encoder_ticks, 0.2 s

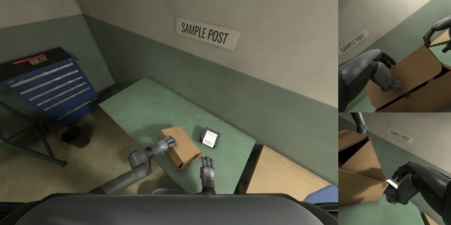R joints -12 45 -73 85 -89 -81 143, 299 -205 106, 72 -13 -69, 67 -15 73, 50, tips 17 14 124, 27 80 125, 6 80 125, -16 80 121. L joints -5 37 -57 99 3 11 12, 389 -10 149, 35 -54 -77, -41 65 -64, 49, tips 17 -14 124, 27 -80 125, 6 -80 124, -15 -78 121. Torso joints 889. Base. Head 0 52. Camera 124 1 837, 62 0 -79, 0 -100 0
1916,2562,1216,3011,1040,1121,3674,50,17,14,124,27,80,125,6,80,125,-16,80,121,1992,2470,1403,3177,2085,2179,2189,49,17,-14,124,27,-80,125,6,-80,124,-15,-78,121,889,0,0,2048,2048,2640

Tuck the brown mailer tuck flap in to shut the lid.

1925,2502,1213,2966,1042,1124,3654,50,17,14,123,27,80,124,6,81,124,-16,80,121,1993,2468,1402,3173,2086,2181,2189,46,18,-16,124,26,-78,124,6,-79,124,-16,-78,121,889,0,0,2048,2049,2640
